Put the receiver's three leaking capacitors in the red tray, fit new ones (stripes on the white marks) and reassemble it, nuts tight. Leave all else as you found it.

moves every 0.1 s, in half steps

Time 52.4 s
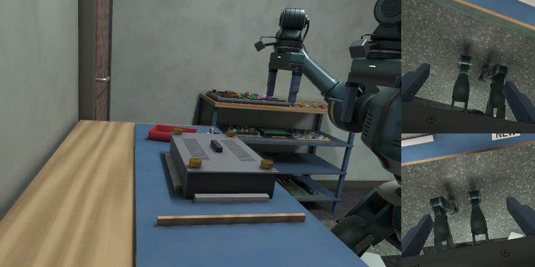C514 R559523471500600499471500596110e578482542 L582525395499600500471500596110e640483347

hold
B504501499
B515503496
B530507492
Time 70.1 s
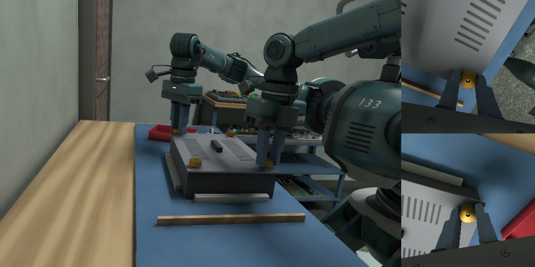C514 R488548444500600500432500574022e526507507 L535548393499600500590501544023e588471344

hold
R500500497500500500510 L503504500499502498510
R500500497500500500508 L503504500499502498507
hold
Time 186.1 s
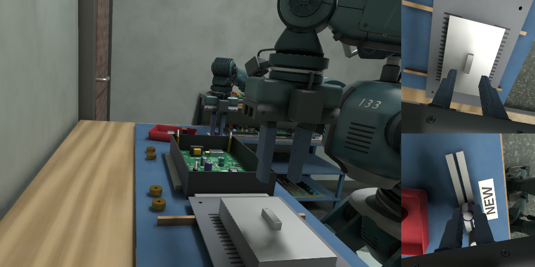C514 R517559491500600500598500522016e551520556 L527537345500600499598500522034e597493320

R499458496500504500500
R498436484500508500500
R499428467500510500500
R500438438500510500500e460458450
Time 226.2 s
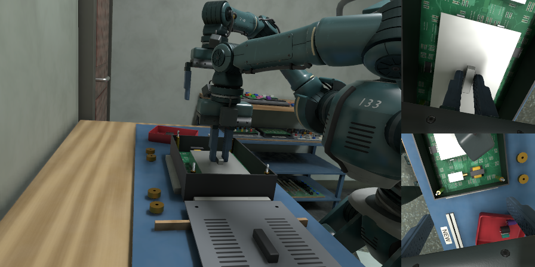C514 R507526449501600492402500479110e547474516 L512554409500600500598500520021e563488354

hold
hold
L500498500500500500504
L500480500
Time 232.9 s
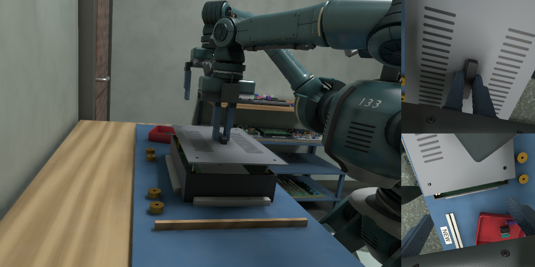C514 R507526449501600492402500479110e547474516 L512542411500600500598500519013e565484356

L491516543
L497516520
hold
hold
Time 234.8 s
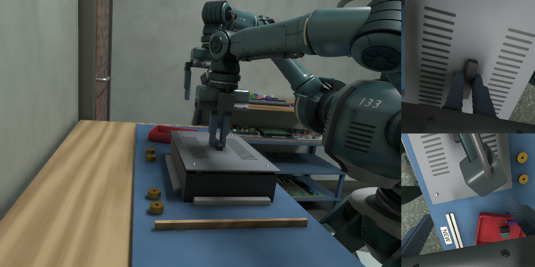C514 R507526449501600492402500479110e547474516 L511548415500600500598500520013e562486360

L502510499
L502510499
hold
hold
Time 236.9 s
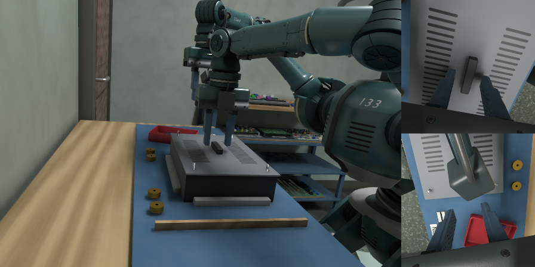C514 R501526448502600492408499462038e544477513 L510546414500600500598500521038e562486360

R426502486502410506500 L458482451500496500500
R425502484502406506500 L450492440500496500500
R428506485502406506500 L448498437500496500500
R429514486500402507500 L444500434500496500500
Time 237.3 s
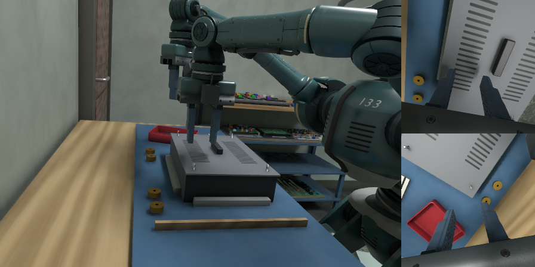C514 R485526445502600495453496412038e535485501 L500543402500600500597500524038e561489358

R436530489501404504500 L445502436500496500500
R447546491501404504500 L445502436498496501500
R460560492501404504500e484538470 L446508438498496501500
R472566495501404504500 L448520441500496500500
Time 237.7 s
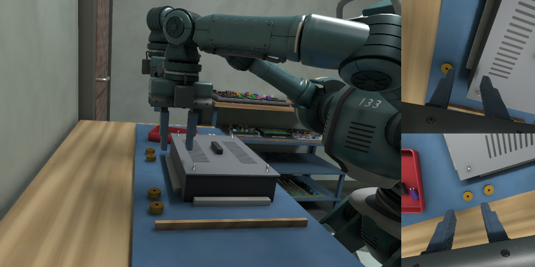C514 R473536443502600497523496403038e530495491 L488544388500600500596500527038e558494359

R482572498502404503500 L458536451500496500500
R490574500502404503500 L471550466498496501500
R494566499501404502500 L484552482498496501500
R497552500501406502500 L494542492500496500500
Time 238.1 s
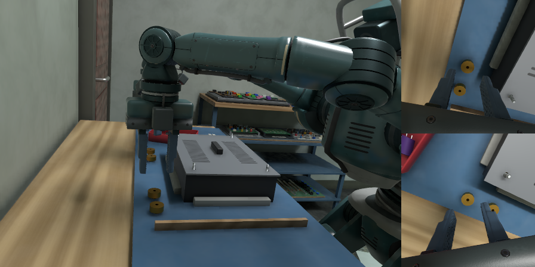C514 R470551443501600499581499442038e526503492 L482553380501600500596499530038e554502360

R500536500501426502500 L499528498501496502500
R500516500500462500500
L501502502
hold
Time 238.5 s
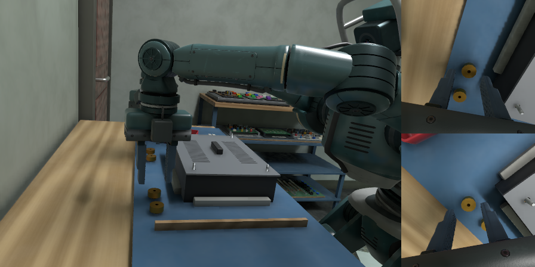C514 R470556443500600500596500473038e525505493 L482557380500600500595500531038e554503359

hold
R501518502 L501516502
R501534502 L501532504
R501538502 L500538503
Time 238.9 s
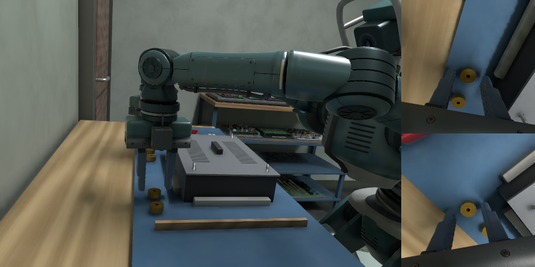C514 R470560443500600500596500472038e525507494 L482562380500600500595500531038e554504358

R500528500 L500530503
R500516500 L500516500
hold
hold
hold
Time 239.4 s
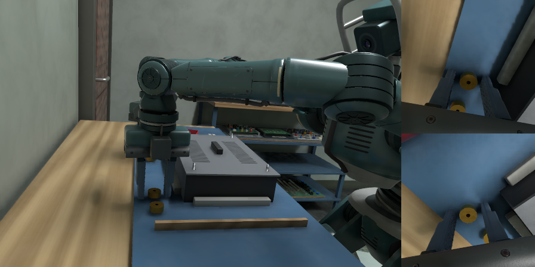C514 R470563443500600500596500472038e525509494 L482565380500600500595500531038e553506358

R500500500500500500462 L500500500500500500462
hold
hold
hold
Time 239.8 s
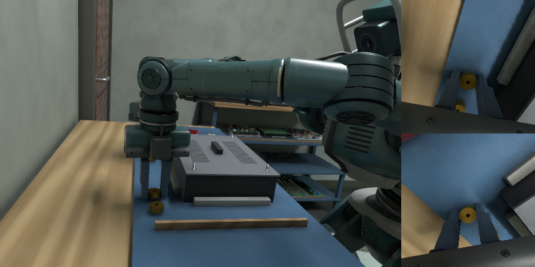C514 R470563443500600500596500472024e525509494 L482565380500600500595500531024e553506358

hold
hold
R500490500500494500500 L501488502
R500472500500482500500 L500470500
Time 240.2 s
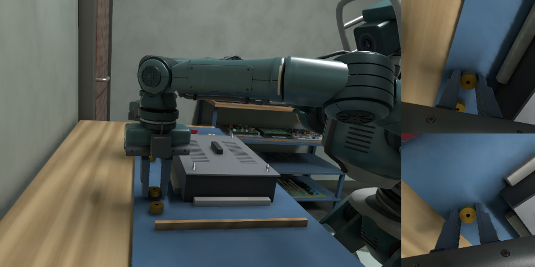C514 R470562443500600500597500476024e525508494 L482563380500600500595500531023e554505358

R500458500500456500500 L503444500e504470512
R499452498500426500500 L504422499500498500500
R500452500500408500500 L514410502499496498500
R502452499500400500500 L532410507499496498500
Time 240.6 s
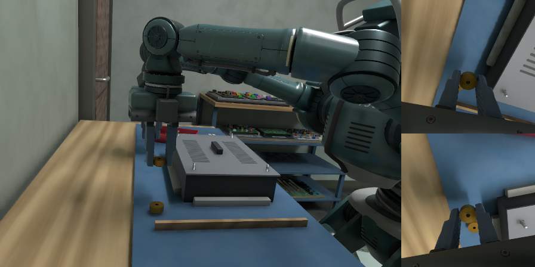C514 R470552443500600500595500531024e525505493 L484546381500600500594500533023e555498360

R504452499502398499500 L556424510
R507452500502400499500e507476490 L580452512500498500500
R512452499499400498500 L595476516500496500500
R516454498499400498500 L600490517
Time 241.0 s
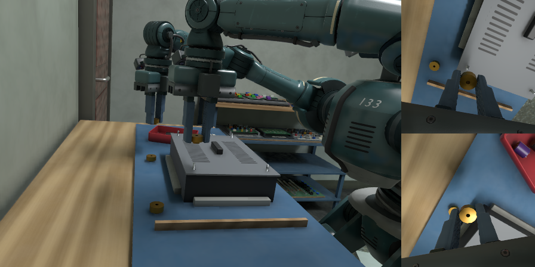C514 R473541443500600500547500588024e527501492 L501537384499600499594501535023e566487350

R523462498499400498500 L600498517
R534470496500400500500 L603502518502496499500
R541482496500400500500 L602502519
R545492495500400497500 L596500518
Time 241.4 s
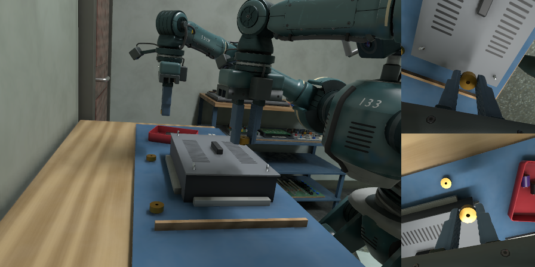C514 R480536442499600500474500597024e528498496 L523537388499600500593501537023e579482339

R547498496500400497500 L582502513499498498500
R542500497499400498500 L560502509500496497500e533488484
R530500498500422500500 L537500508
R513500498500462500500 L515500504
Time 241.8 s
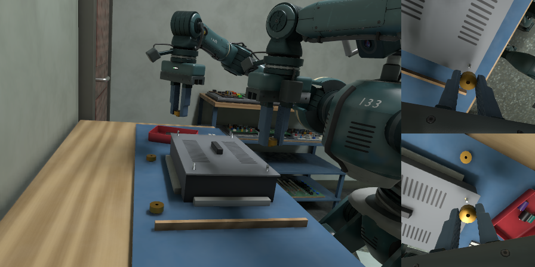C514 R488536441499600500422499563024e528499502 L534537390500600500592500538023e586480335

L503502500500500500500
R500500500
L500500500
R500510500 L500508500500494500500
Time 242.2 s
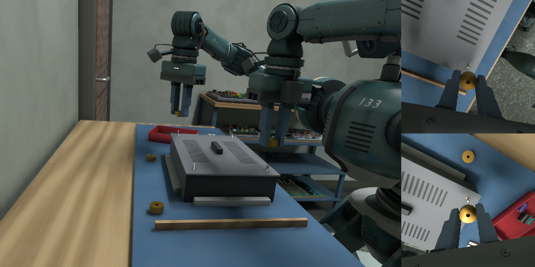C514 R488536441500600500422500562024e528499502 L534537390500600500592500539023e586480335

R501526502 L500524500500486500500
R501538502500498500500 L500538500500480500500
R501540502 L500540500500478500500
R502534499 L500534500500484500500
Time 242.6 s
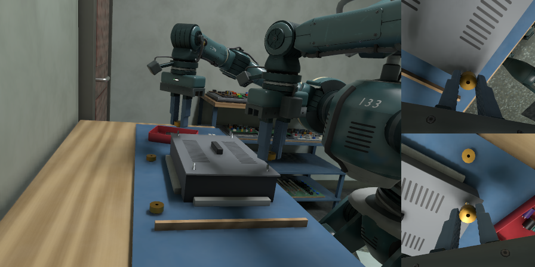C514 R488544441499600500421499562024e527502504 L534545390500600500586500552023e585481335

R502524499e500502503 L500524500
R500518500 L501518502500498500500e500498503
R500514500 L501516502e501496504
R501514502 L500512500e500498503
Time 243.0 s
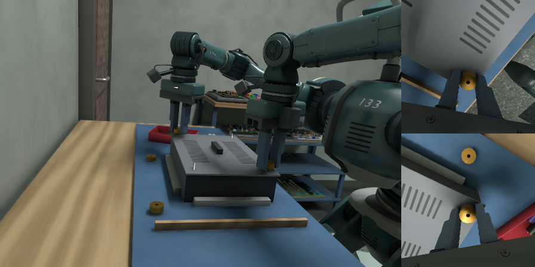C514 R488548441499600500421500562024e526503505 L534549390500600500585500553024e585481335

hold
L500504500
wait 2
R500504500502546499500 L500504500500548500500
R500504500500594500500 L500504500500596500500
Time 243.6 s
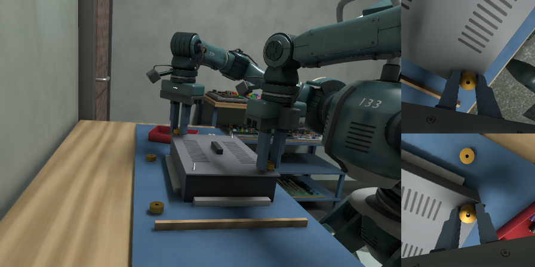C514 R488548441499600500430500571024e526503505 L534549390500600500591500541023e584482335

R500504500500612500500 L500504500502614499500
R500504500500614500500 L500504500502614499500e490526485
R500504500500616500500 L500504500502616499500
R501504502500616500500e504486499 L498504501502618499500
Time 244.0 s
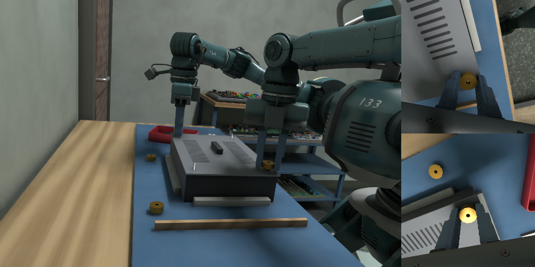C514 R488548441500600500507500600024e527501505 L534549390500600499591500459023e582488332

R501504502500614500500 L497504500502616499500
R501504502500616500500 L497504500502616499500
R501504502502616499500e507482495 L497504500502616499500e491522491
R501504502503614500500 L497504500502616499500
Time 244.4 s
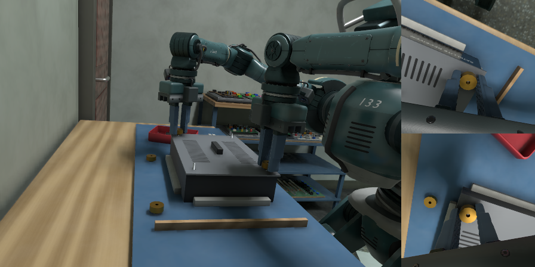C514 R488548441500600500579500561024e528498504 L535549390500600500529500404023e580493330

R501504502501614502500 L497502500500616500500
R501504502502614499500 L497502500500616500500
R501504502503616500500 L497502500502618499500e492520496
R501504502503616500500 L497502500500616500500
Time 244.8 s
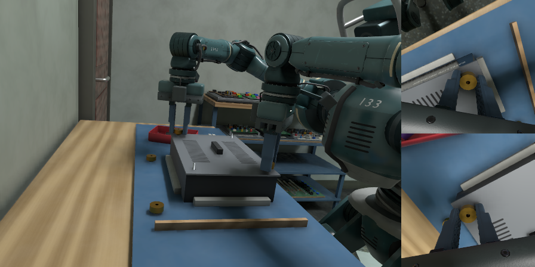C514 R488548441500600499598500481024e530495503 L535549390500600500447500415023e578498328

R501504502502616499500e510478493 L497502500500616500500
R501504502503616500500 L497502500502618499500
R501504502503616500500 L497502500500618500500
R501504502503614500500 L497502500500616500500e493516500
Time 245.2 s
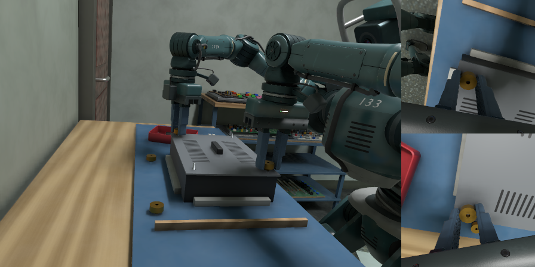C514 R488548441500600499550499414024e531491502 L535549390499600500401500485023e576503327

R501504502503614500500 L497502500500616500500
R501504502503614500500 L497502500500616500500
R501504502502614499500e512476486 L497502500499614498500
R501504502502614499500 L497502500500614500500
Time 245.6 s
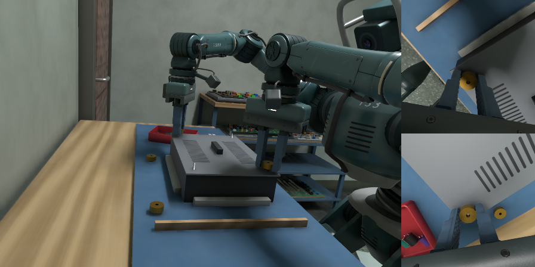C514 R488548441500600499469499405024e534487501 L535549390500600500424500565023e575506327

R501504502503614500500e504492492 L497502500500616500500e493514500
R501504502502614499500 L497502500500616500500
R501504502502614499500e500502497 L497502500500616500500
R501504502502614499500 L497502500498616501500
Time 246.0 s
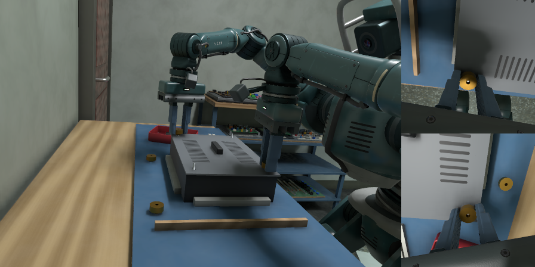C514 R488548441499600499408499461024e535485500 L535549390500600501499499600023e574510327

R501504502502614499500 L497502500498616501500e492514503
R501504502502606499500 L497502500498606501500
R500504503502566499500 L497502500498568501500
R500504503502524499500
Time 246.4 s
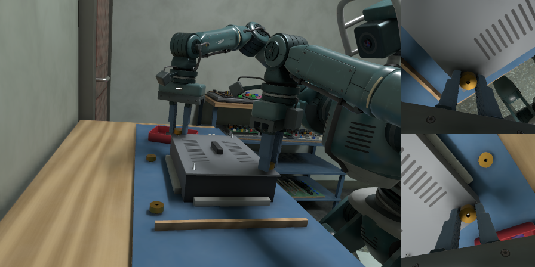C514 R488548441499600499405500530024e537482497 L535549390500600500565499576023e572513327

hold
hold
R500504503502500499510 L497502500498500501510
R500504503502500499507 L497502500498500501506
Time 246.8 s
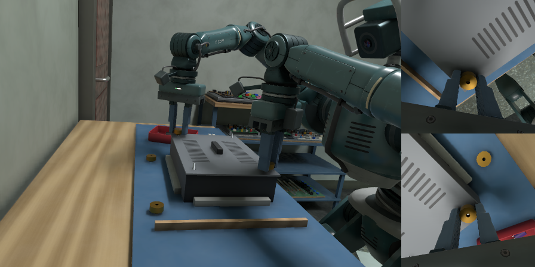C514 R488548441500600500405500532028e537482497 L535549390500600500566500575027e572513327

R500502500
L500500500500500500500
R502500499500492500506 L500498500500492500507
R500500500500452500500 L500500500500454500500
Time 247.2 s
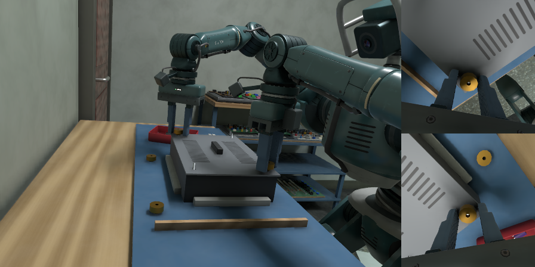C514 R488548441500600500405500530035e537482497 L534549390500600500565500576035e572513327

R500500500499410498500 L500500500500412500500e506486498
R500500500499392498500 L500500500500392500500
R500500500500388500500 L500500500500388500500
R500500500500386500500 L500500500500386500500e507482500
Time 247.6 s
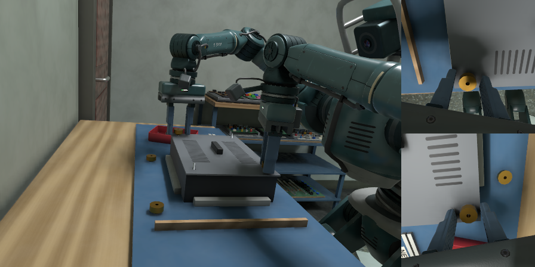C514 R489548441500600500410500457037e534487500 L534549390500600500496500600036e573510327

R499500498499388498500 L500500500500386500500
R500500500499388498500 L500500500500388500500
R500500500500388500500 L499500498500388500500e509482499
R500500500500386500500 L502500499500386500500
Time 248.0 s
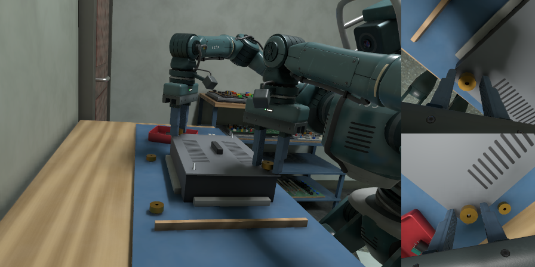C514 R488548441500600500472500404037e531491502 L534549390500600500423500563036e575506327

R502500499499386498500e493514505 L501498502501386502500
R500500500499386498500 L500500500500386500500
R500500500500388500500 L500500500500388500500
R500500500500388500500 L500500500500386500500e508478504
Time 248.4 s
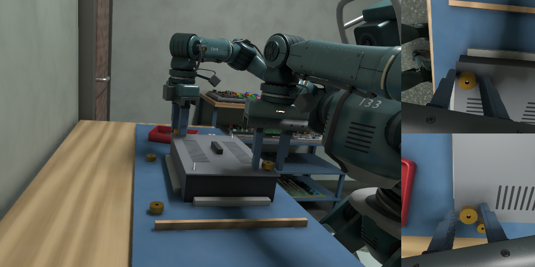C514 R488548441500600500554500416037e530495503 L534549390500600500401500483036e576503328

R500500500499388498500 L500500500500388500500
R500500500499386498500 L500500500500386500500
R499500498500386500500 L500500500500388500500
R500500500500386500500e496508501 L500500500500388500500e509476506
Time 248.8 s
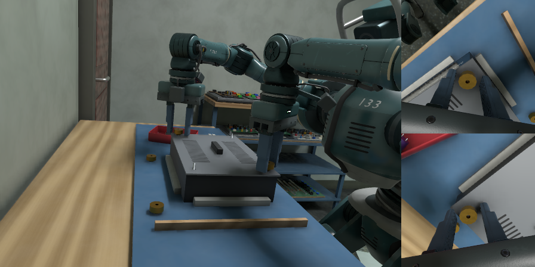C514 R488548441500600500599500485037e528499504 L534549390500600500447500415036e578499328

R500500500499388498500 L500500500500388500500
R500500500499388498500 L501500502500386500500
R500502500500388500500 L501500502499386498500
R500500500500388500500 L500500500499388498500e509474509
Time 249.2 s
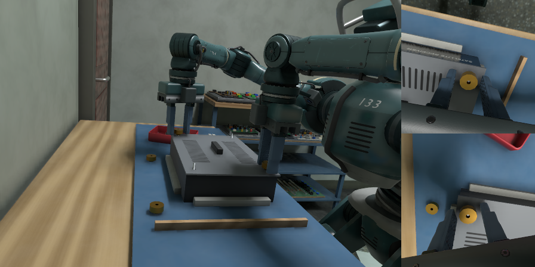C514 R488548441500600500577500564037e527502505 L534549390500600500529500404036e580494329

R500500500499388498500 L500500500498388501500
R500500500499388498500 L502500499498388501500
R500500500500386500500 L500500500500388500500
R500498500500386500500e499504498 L500500500500386500500e511472512
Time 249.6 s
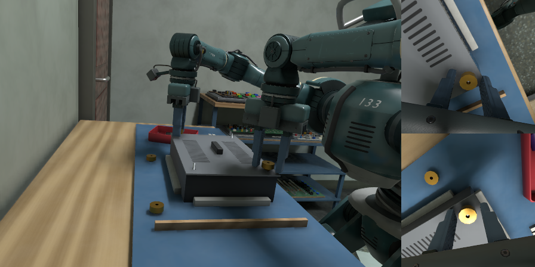C514 R488548441500600500503500600037e526505505 L534549390500600500591500458036e582489331

R502500499500386500500 L500500500500386500500
R502500499500386500500 L500500500500386500500
R500500500500394500464 L500500500499394498463
R498500501500432500500 L500500500499432498500
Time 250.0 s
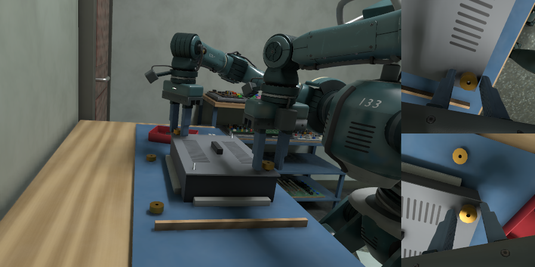C514 R488548441499600500428500570032e526506505 L534549390500600500592500538036e584483334

R500500500 L500500500500476500500
hold
hold
hold
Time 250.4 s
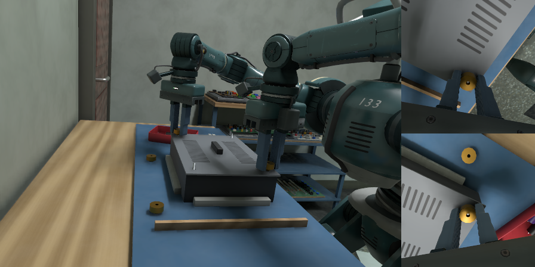C514 R488548441499600500421500562023e526507505 L534549390500600500588500548022e584482335

R500500500502508499500 L500500500500508500500
R500500500502546499500 L500500500500548500500e499506496
R500502500500588500500 L500500500501590502500
R500502500500608500500e504484499 L499500498501608502500
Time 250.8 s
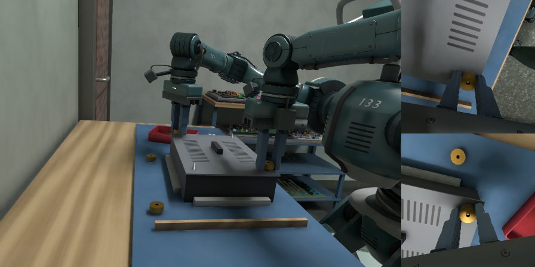C514 R488548441500600500446500584023e526506505 L534549390500600499599500515022e583484334

R500500500500614500500 L499500498502612499500
R500502500501614502500 L499500498502614499500
R500502500501612502500 L499500498503612500500
R500502500501612502500 L499498498502612499500e493522490
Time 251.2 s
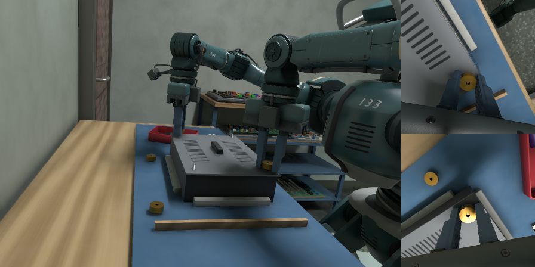C514 R488548441500600500527500596023e527503505 L535549390500600499578500437022e581491331

R500502500501616502500 L497498500502614499500
R500502503501614502500 L497498500502614499500
R500502503503614500500e506482498 L497498500502614499500e493520493
R501502502503612500500 L497498500502612499500
